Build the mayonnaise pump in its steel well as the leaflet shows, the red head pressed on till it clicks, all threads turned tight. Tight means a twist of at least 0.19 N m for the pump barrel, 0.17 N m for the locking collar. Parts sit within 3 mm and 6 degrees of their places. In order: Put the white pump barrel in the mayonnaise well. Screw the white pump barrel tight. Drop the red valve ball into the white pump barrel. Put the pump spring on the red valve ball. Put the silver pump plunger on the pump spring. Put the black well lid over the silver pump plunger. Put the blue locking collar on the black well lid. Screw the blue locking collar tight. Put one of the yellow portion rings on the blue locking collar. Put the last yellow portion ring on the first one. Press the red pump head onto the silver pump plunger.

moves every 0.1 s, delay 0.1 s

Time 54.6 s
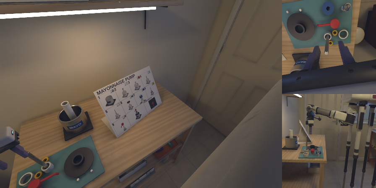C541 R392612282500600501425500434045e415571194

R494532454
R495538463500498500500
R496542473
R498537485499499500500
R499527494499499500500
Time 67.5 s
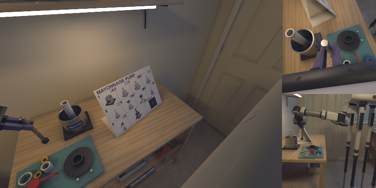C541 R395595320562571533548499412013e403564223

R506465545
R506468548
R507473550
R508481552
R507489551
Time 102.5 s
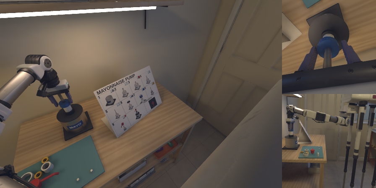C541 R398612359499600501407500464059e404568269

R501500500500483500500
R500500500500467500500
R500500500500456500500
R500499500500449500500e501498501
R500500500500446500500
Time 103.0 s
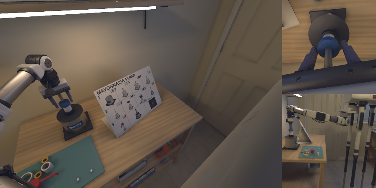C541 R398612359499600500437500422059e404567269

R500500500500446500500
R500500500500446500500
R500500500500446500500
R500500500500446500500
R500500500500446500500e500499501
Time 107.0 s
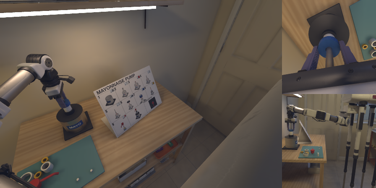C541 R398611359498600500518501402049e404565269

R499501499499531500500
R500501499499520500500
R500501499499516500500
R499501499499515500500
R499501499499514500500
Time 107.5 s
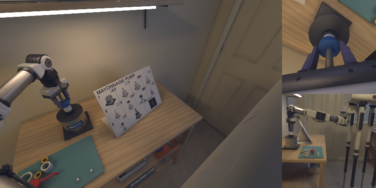C541 R398611359499600501470500405049e404566269

R499501499499514500500
R500501499499515500500
R500501499499514500500
R499501499499511500500
R499501499499507500500
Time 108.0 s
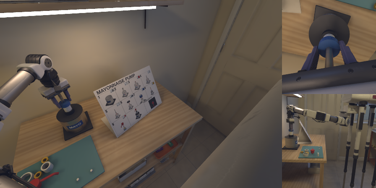C541 R398611359499600501447500415049e404567269

R500500500500499500500
hold
hold
R500500500500498500500
hold
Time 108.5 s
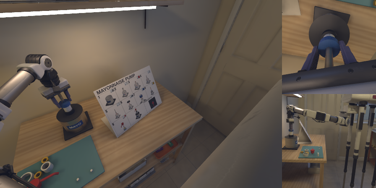C541 R398611359499600501445500416049e404567269

R500500500500499500521
R500500500500499500500
hold
hold
hold
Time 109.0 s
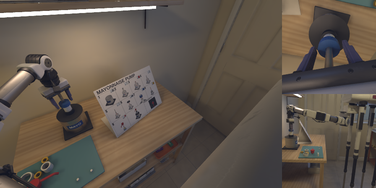C541 R398611359499600501447500415070e404567269

hold
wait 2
R500493499
R501487497
R505485487
R510486474
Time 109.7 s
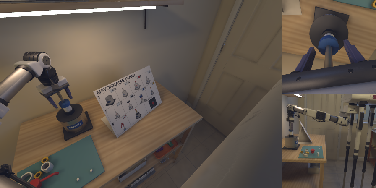C541 R399607356499600501447500415070e404564267

R511489460
R508493450e494489450
R501503446e496490444
R495514447e498498446
R487525452
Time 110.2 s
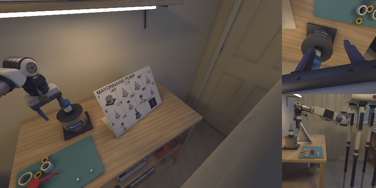C541 R401607331499600501447500415070e401561241

R481532456
R476538463
R474542468
R474545473
R475547477
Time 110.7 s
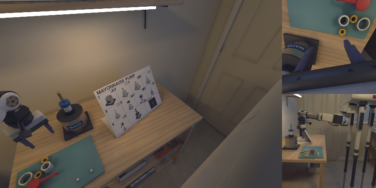C541 R389627312500600501446500416070e402573222

R479549482
R484549486499500500500
R491540491
R497527496
R500514499
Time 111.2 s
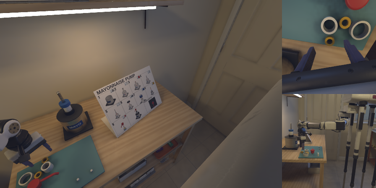C541 R382650305500600500446500416070e403583218

hold
R500500500
hold
R500501500500500500476
R499507500
R499514501500500501500
R499516501
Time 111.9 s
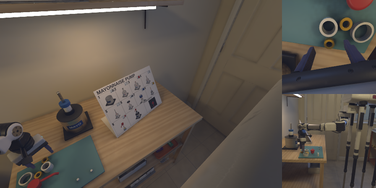C541 R382653305500600500446500416063e403585218

R500514500
R500508500
R500503500
hold
hold
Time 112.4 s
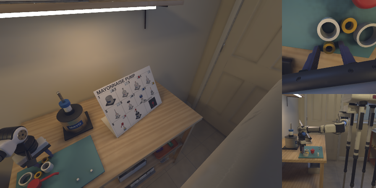C541 R382658306499600500446499416046e403587218

R500500500500500500476
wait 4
R500500500500500500493
hold
hold
R500488500500500500504
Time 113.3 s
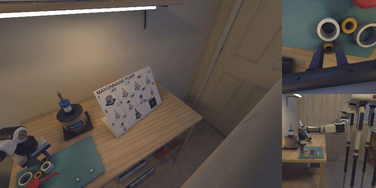C541 R382658306499600500446499416026e403587218

R501474501
R503459506
R504451512e497479509
R506448519
R508450523
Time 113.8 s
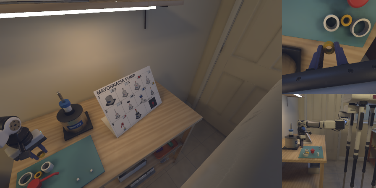C541 R383640309499600500446499416026e402577222

R510451526
R510451528
R510452529
R510454530500500499500
R511455532
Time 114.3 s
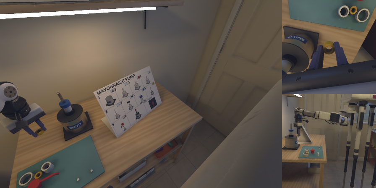C541 R388613324499600500446499416026e401564237

R512457535
R512461538
R513465541
R513474544
R513483545501500500500
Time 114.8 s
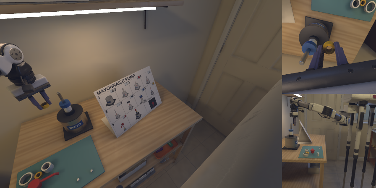C541 R394592344500600499447499415026e405553260

R510493537
R507498526
R503500513
hold
hold
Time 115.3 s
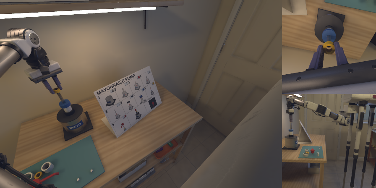C541 R398589358500600500447500415026e408553271

hold
R499504500
R499508501
R499509501
R500507500
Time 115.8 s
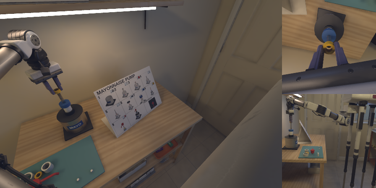C541 R398591359500600500447500415026e408554271

hold
R500501500
hold
hold
R500511500
R500522500
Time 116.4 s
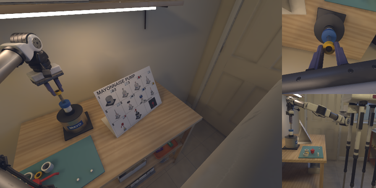C541 R398593359500600500447500415026e407555271

R499530500
R499532500
R500526500
R500516500
R500507500
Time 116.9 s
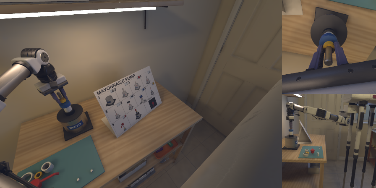C541 R398607359500600500447500416026e405562269

hold
hold
R500500500499500500514
hold
hold
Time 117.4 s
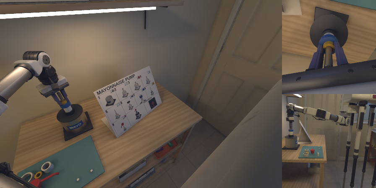C541 R398608359500600500447499416026e405562270

hold
hold
hold
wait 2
R501494499500500500493
R503488497
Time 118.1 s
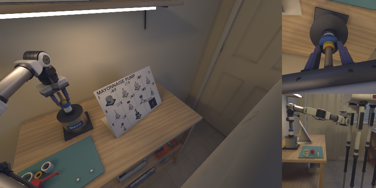C541 R398608358500600499446499416040e405561269

R509489487
R517494475
R520498461500497499500
R518502450499494498500
R509507445498490497500
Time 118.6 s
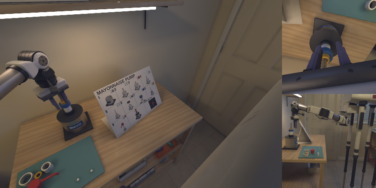C541 R406605342500600500450500413033e402559253

R498512446498487496500
R486518449498484494500
R476523452498482494500
R470527457498481494500
R468531461498481494500
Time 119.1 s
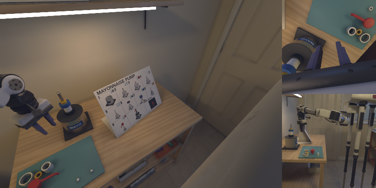C541 R398615316510600498478500402033e402566228

R467534464499481494500
R469537466499482495500
R473540466499483495500
R478542467500486496500
R485541469500491498500
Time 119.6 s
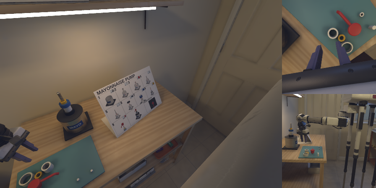C541 R382638296520598502512500401033e405578212

R492538474500495499500
R498528483
R501517492
R502508498
hold
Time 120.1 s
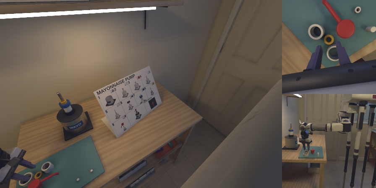C541 R381648289521598503514500401033e407585206

R500500500
hold
R500501500
R501506500
R502512500499500501500
R503516501
R504516501
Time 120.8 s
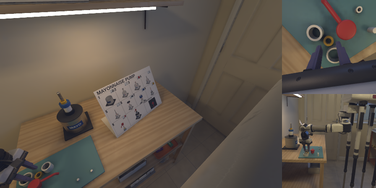C541 R382652290520598502514499401033e407587206

R503514500
R502512500
R501507500
hold
R500500500
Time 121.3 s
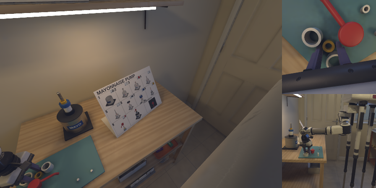C541 R383658290520598502514499401033e408589206

hold
R500500500500501500488
hold
hold
hold
hold
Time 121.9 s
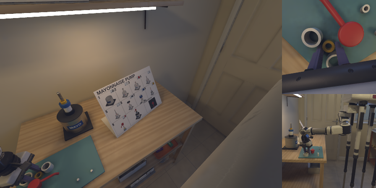C541 R383658290520598502513499401027e408589206

hold
R500500500500500500492
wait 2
R500490500
R500480500
R499473500
R500469501
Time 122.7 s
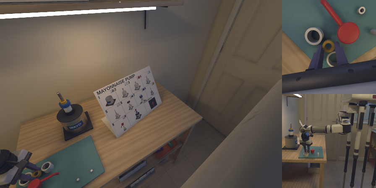C541 R383651290520598502513499401027e407585206

R501460507
R502452514
R504449524500500499500
R507451533
R508456540
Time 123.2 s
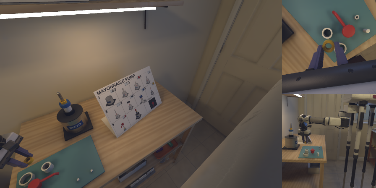C541 R384626299520598502514499401027e405573214

R509459543
R510460544501500500500
R511461545
R511463546
R511464547
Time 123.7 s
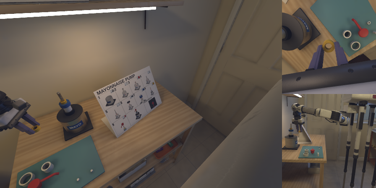C541 R390605323520598502514500401027e402562236

R511466548
R511468549
R511474551
R512482551
R510491542501500500500
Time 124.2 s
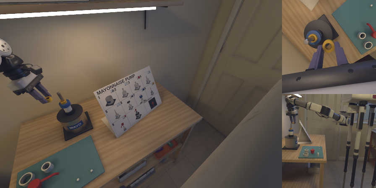C541 R395589350521598502514499401027e406554264

R507498529
R503501514
R501501505500500500500
hold
hold
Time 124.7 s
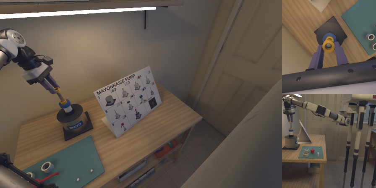C541 R397589358521598503514500401027e408554272

R500504499
R499507499500500501500
R499508500
R500507500
R500505500
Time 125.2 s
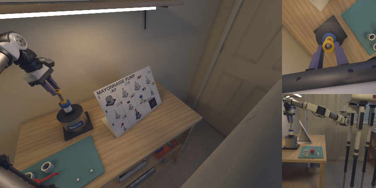C541 R397592358520598503514500401027e408555271

hold
hold
hold
R500508500
R500517500
R499523500499500500500
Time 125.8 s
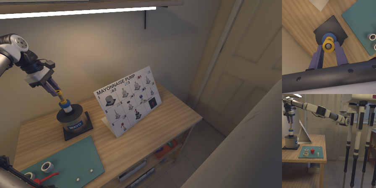C541 R397595358520598503514500401027e407557271

R500524500
R501520501
R500513500
R500506500
hold
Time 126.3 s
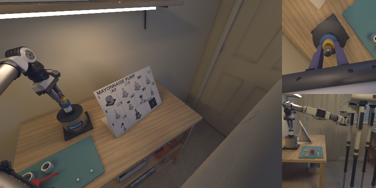C541 R397604358520598502514499401027e406562270

hold
R500500500500500500521
hold
hold
hold
hold
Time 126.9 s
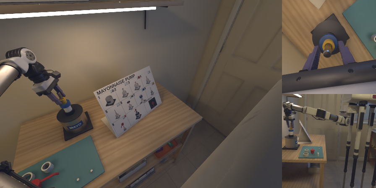C541 R397604358520598502514499401048e406562270

hold
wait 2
R498494499500500500514
R495488497500499500500
R488487488500497502500
R480490476500493503500
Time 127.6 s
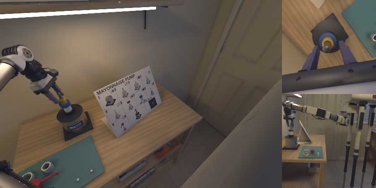C541 R395601356519598502516499401059e405560268

R475493462499489504500
R475496453499486506500
R482504448498484507500
R491512446497483506500
R500521447497483506500e503495445
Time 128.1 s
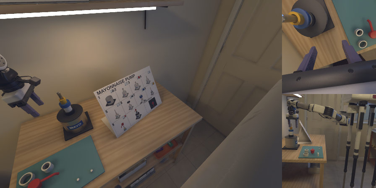C541 R385601331507600503541500409062e403556243

R506528449497484505500
R510532452497488504500
R512535455497492502500
R511538456498496501500
R509539456
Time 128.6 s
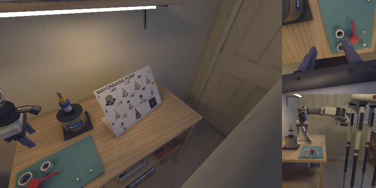C541 R390618305500600500558500418062e406558217

R506539456
R504539457
R500537459
R498533463
R497524475
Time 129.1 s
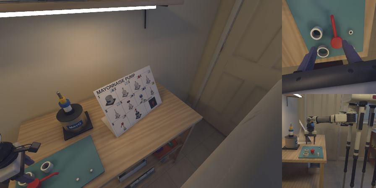C541 R391638283500600500558500418062e414567196

R497515487
R499507495
hold
hold
R500500500
R500502500
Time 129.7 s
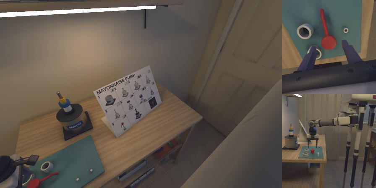C541 R391642280500600500558500418062e415569194

R500508500
R500515500500500501500
R499520500
R500522500
R500519500
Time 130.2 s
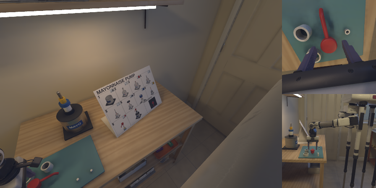C541 R391649280499600500558500418062e414573194

R500515500
R500508500
hold
hold
R500500500500501500468
hold
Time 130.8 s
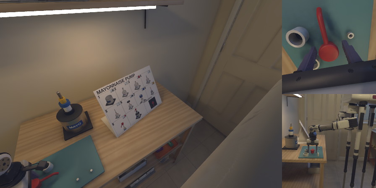C541 R391654280499600500557500418062e414575195

hold
hold
hold
hold
hold
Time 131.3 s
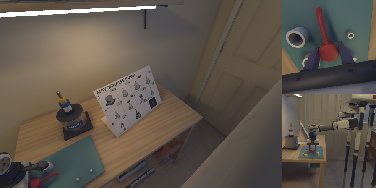C541 R391654280499600500557500418040e414575195

hold
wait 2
R500490500
R500480501
R501476506500503500500
R501476514500507500500
